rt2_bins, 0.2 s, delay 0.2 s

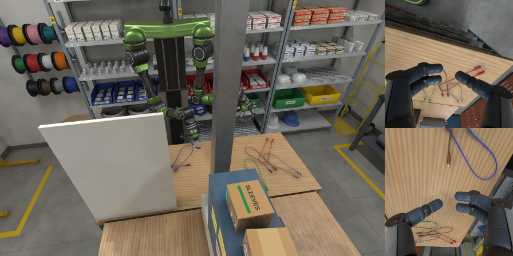R 530 103 172, -5 11 -99, -97 -25 2, 21, tips 0 -19 130, 12 18 130, -12 19 131. L 303 525 149, 22 3 -97, -17 99 -1, 21, tips 0 20 130, 12 -18 130, -12 -19 130. Base. Camera 1506 -26 1113, -78 9 -63, 14 99 -3

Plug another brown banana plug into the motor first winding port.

0 128 126 128 128 128 128 212 128 128 128 128 128 128 128 128 128 128 126 129 128 128 128 213 128 128 128 128 128 128 128 128 128 128 112 128
